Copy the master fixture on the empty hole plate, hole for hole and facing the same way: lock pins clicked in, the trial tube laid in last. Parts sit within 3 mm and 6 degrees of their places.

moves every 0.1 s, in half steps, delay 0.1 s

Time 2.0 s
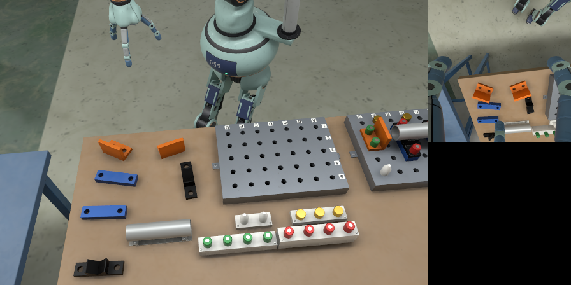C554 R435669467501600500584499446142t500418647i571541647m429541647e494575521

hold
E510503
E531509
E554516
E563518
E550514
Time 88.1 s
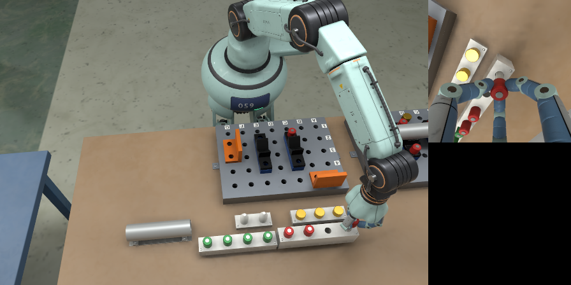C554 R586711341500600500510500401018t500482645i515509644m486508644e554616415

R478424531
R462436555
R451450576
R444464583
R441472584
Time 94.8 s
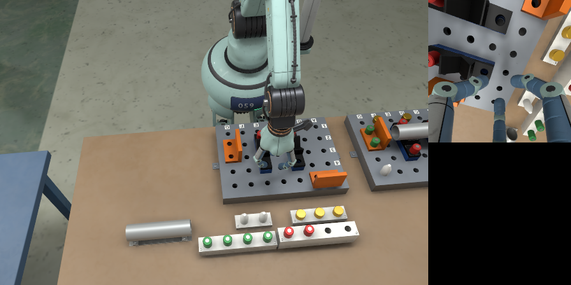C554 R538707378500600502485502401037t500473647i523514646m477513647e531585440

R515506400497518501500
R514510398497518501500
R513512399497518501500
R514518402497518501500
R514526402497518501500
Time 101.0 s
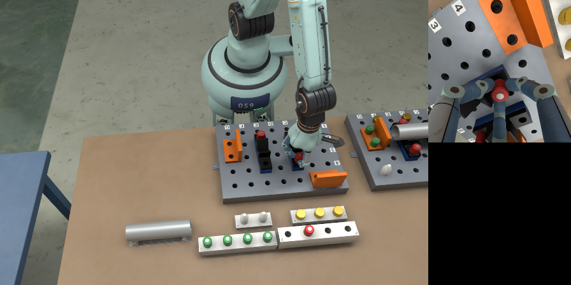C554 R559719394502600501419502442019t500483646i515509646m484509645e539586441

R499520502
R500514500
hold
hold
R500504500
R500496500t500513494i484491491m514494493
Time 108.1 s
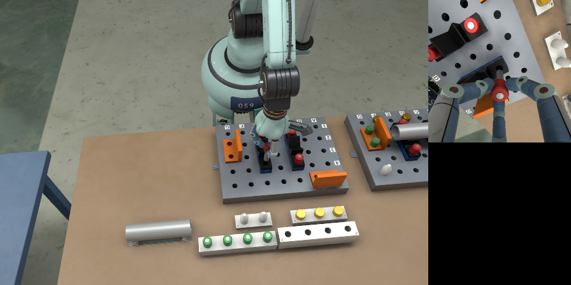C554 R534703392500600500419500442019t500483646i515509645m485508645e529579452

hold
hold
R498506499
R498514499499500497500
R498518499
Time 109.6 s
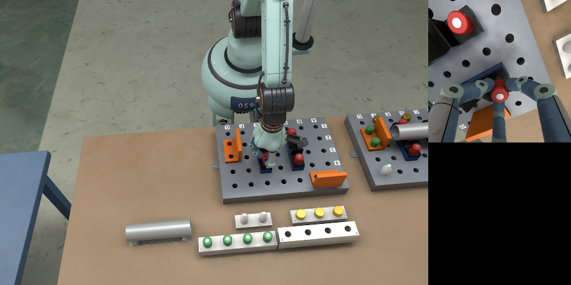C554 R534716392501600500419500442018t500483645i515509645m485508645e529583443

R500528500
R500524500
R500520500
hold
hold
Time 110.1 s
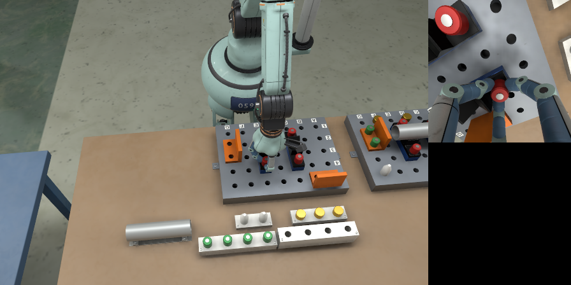C554 R534720392501600499419500442018t500483645i515509645m485508645e530585440

R500504500
R500496500
hold
R500498500
Rt499514493i482488489m517490490
Rt499514493i483488489
Rt499511495i487491492m513493493
Rt500504498i495497498m505498498
Rt500499500i501501500m499501500
Rt500497500i502502500m497502500
Rt500495500i504502500m496502500
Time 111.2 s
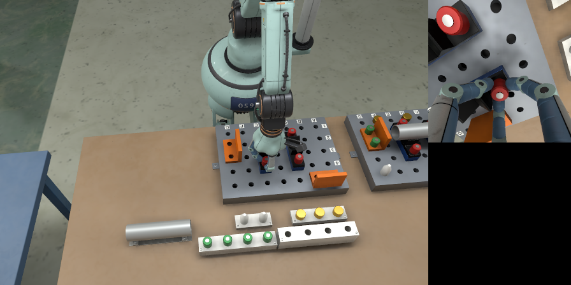C554 R534720392501600500419500442023t500480646i517510646m482509646e530585440

Rt500491500i507504500m493505500
Rt500493501
Rm496503501
R500498500t500499500i502501501
R500480500
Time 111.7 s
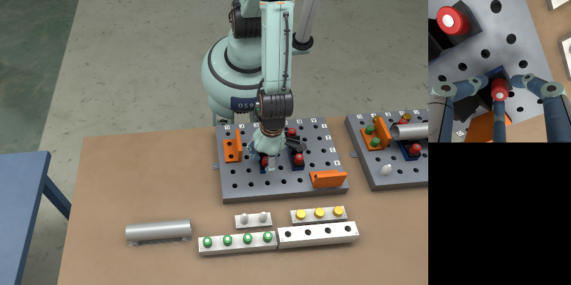C554 R534719392501600500419500442039t500472647i524514646m476513646e530585441

R497462498m500501500
R479452479498496495500
R463454456499492490500
R447468436500490488500
R440486427497490489500
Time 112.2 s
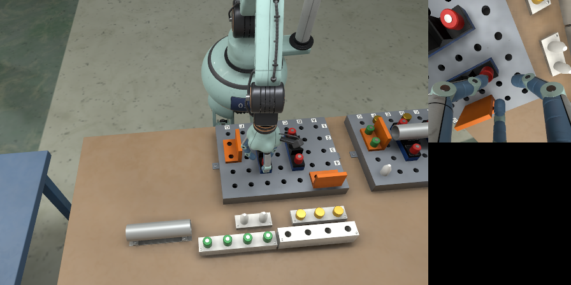C554 R528708383507600499422505438040t500472646i524514647m476514646e525583443

R437496421497492489500
R437504424497492489500
R436510423495490488500
R436512423495490488500
R437514424494492490500
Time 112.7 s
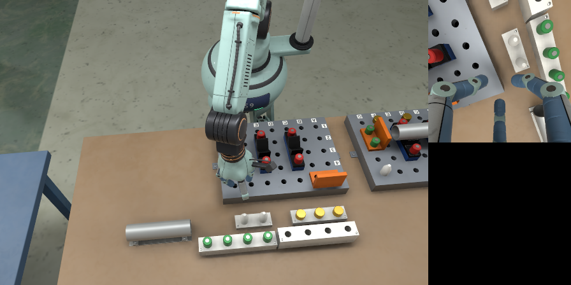C554 R511709361519598498429512431040t500472646i524514647m476514646e515594429

R436518425494492490500
R436522425494490490500
R440524427494490490500
R442530428494492490500
R446536433494492490500
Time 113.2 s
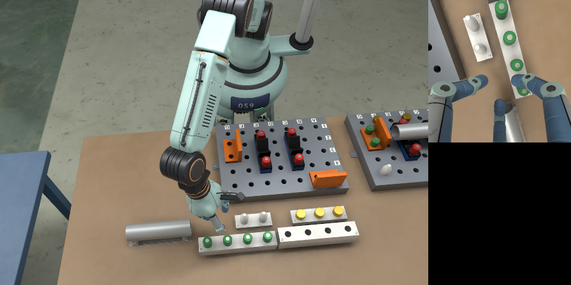C554 R495715340530595496437517424040t500472646i524514647m476514646e502614414

R464542454495494493500
R483546477496498495500
R493542492
R498536499
R500522500
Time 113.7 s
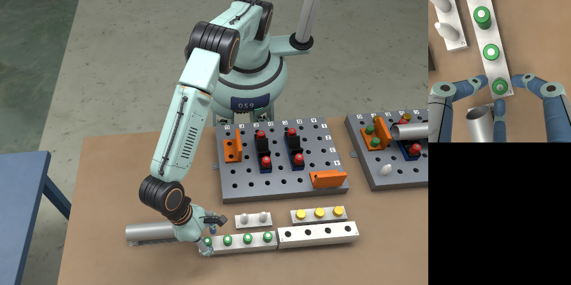C554 R490726333534594495440517422040t500472646i524514647m476514646e497628408

hold
hold
R502502501t500505501i494497500m504498501
R503504499t500503500i497498499m502499500
Rt500510496i487492494m512493495
Rt500519491i476486487m522487488
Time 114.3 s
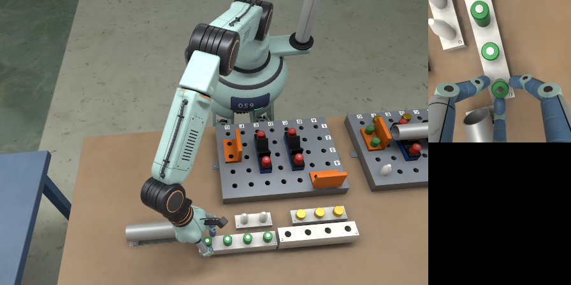C554 R490728333534594495439517422028t500477646i519511645m481511645e497629408

Rt500523488i472484481m528484482
Rt500517492i479488487m521488488
Rt500516493i481488489m519489489
Rt500516492i480488488
Ri480487487m520489488
Rt500517491i479487486m521489487
R500498500
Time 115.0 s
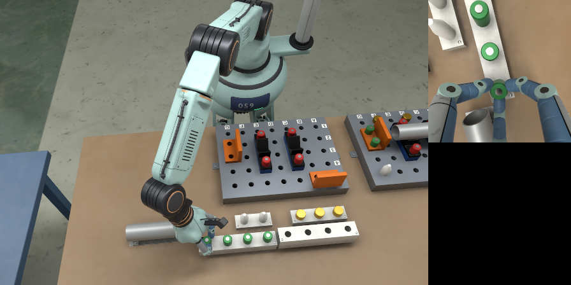C554 R490728333533594494439517422019t500481644i515509644m485508644e497629408

R500494500t500518491i478486485m522488486
R500476500
R500458500t500519490i477486484m523487485
R502442501500498500500
R504430505
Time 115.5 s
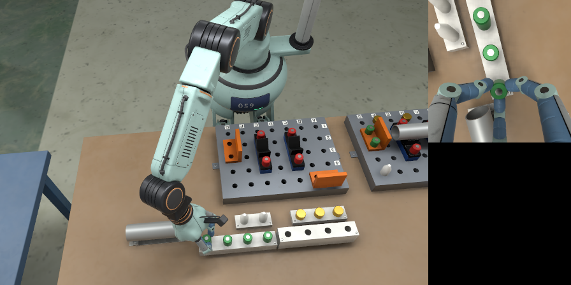C554 R490721333533594494440517422019t500481644i515509644m485509644e498624410

R512422520500496500500
R520422539501494503500
R529436562501494503500
R533458580501494503500
R531476591501494503500
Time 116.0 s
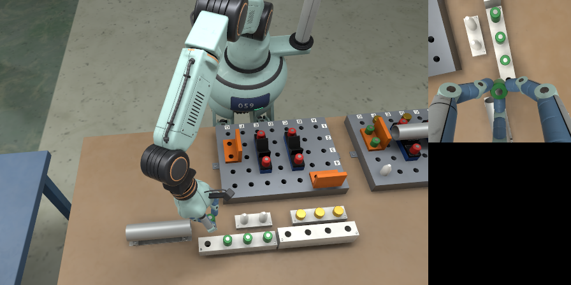C554 R495703343532595495443515420019t500481644i515509644m485508644e504604421

R529490596503494504500
R525500599503494502500
R523504598502494501500
R519506598501494503500
R516508598503494504500
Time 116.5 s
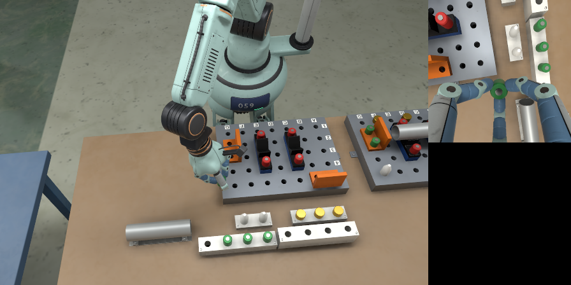C554 R501701370530595496446514417019t500481644i515509644m485508644e510588438

R515510600503494502500i477485484
R516512598503494502500
R513516599503494504500
R513520599503494504500
R513524592501494503500
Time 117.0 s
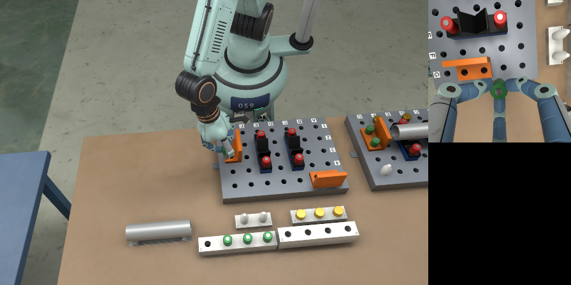C554 R505705398527596499451513414019t500481644i515508644m486508644e514579452

R509530586501494503500
R506532558503496502500
R504532530
R501520510
R501506503
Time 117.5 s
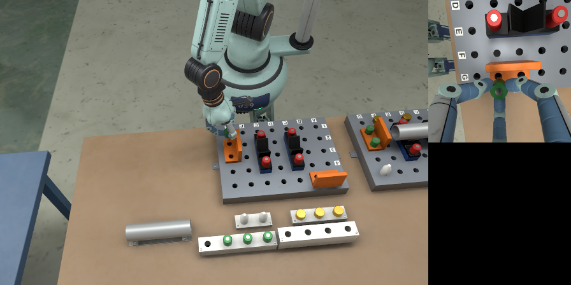C554 R506713414526597500453513412019t500481644i515508644m486508644e514579453

hold
R500500500
hold
R504506497503500499500
R508510498504500497500
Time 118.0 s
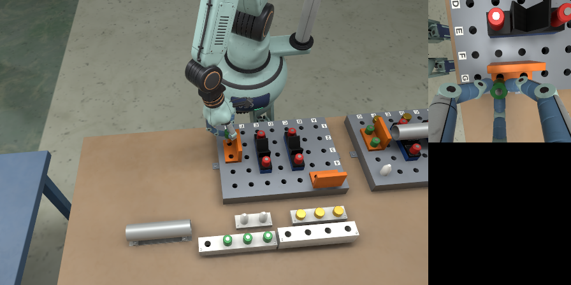C554 R506713414526597501453513413019t500481644i515508644m486508644e514579452

R506514497
R501516498
R500516500
R500516500
R500518500i478484484
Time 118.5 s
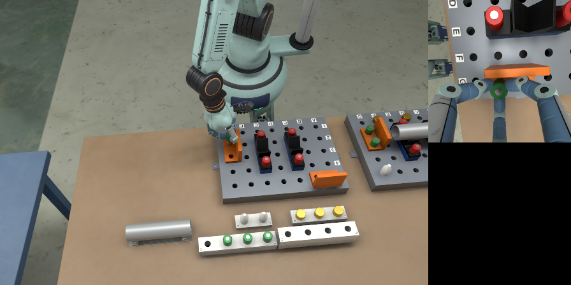C554 R507718414527596502454515413019t500481644i515508644m486508644e512581448

R500518500
R500520500
R500520500
R500520500
R500524500
